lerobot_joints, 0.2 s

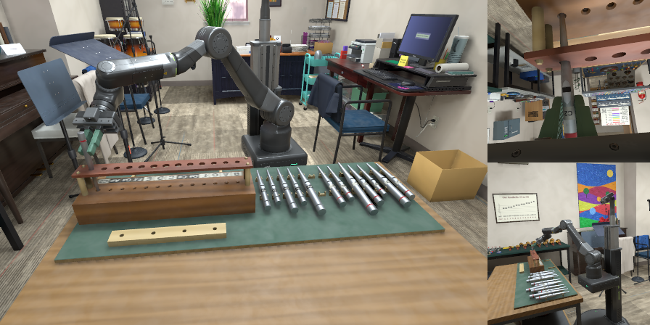R joints 68 52 40 56 57 -72, 465 -682 210, 84 -23 -50, 26 97 0, 14. Torso joints 359. Base. Camera 1214 -416 541, -85 19 -48, 22 98 0
{"j1.pos": 67.7, "j2.pos": 52.2, "j3.pos": 40.4, "j4.pos": 55.6, "j5.pos": 56.7, "j6.pos": -72.0, "grip.pos": 13, "t1.pos": 359.2, "forward.pos": 0.0, "left.pos": 0.0, "turn_left.pos": 0.0}

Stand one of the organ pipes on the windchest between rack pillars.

{"j1.pos": 67.8, "j2.pos": 52.2, "j3.pos": 40.5, "j4.pos": 55.6, "j5.pos": 56.6, "j6.pos": -72.1, "grip.pos": 26, "t1.pos": 359.1, "forward.pos": 0.0, "left.pos": -0.2, "turn_left.pos": 0.0}
